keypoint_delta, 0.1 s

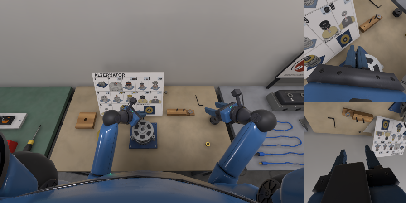R 295 582 333, -33 71 63, -89 0 -47, 54. L -53 692 355, 53 71 46, 65 0 -76, 8. Base. Camera 848, 0 84 54, 100 0 0

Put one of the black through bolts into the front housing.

R500500500 L499510500495501506505501494 B500500500
